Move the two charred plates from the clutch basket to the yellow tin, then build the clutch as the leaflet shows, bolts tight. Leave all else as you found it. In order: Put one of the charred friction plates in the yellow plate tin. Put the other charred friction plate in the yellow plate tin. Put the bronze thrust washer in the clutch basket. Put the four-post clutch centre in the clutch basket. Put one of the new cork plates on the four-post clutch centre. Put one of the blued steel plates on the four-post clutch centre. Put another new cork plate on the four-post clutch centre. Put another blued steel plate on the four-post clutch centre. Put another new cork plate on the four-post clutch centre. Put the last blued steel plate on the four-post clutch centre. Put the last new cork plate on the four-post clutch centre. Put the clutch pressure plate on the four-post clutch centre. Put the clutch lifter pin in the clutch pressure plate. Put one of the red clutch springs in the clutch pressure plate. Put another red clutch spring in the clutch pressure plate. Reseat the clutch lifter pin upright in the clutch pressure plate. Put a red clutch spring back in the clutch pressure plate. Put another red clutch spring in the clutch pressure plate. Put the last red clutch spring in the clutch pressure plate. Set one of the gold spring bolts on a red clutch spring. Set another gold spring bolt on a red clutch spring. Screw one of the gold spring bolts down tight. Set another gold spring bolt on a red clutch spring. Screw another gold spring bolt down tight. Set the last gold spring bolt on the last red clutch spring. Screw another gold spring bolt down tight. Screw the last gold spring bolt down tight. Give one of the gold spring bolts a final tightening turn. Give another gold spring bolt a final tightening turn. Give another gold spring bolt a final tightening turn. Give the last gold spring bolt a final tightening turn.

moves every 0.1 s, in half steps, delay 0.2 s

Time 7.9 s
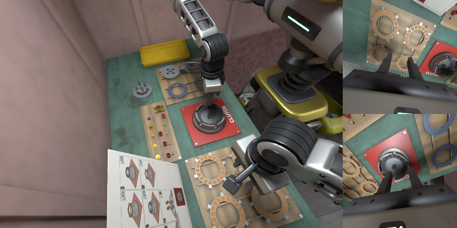C557 R523625340500600501497499600042e499552406 L541618271500600500462500593042e598559226

R507530490 L576566467
R501516498 L568564471501496498500
L557560474
L536546483498498499500
L515532492
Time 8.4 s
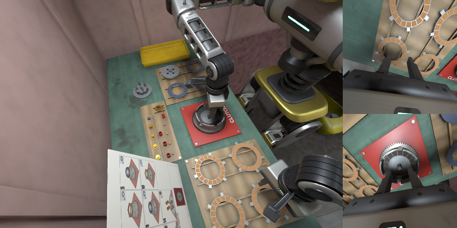C557 R525633337500600500498500600042e499557400 L560636262500600501459500591042e621560228

L502516499500498500500
hold
hold
R500512500500502500500
R502526499
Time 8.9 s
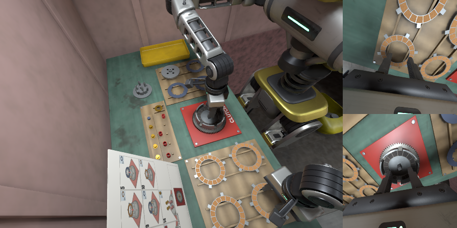C557 R525632337500600500498500600042e499557400 L562640261500600500458500591042e622560229

R502534499
R501534498
R500530500
R500526500e502510492
R500518500e501504496 Le502502501
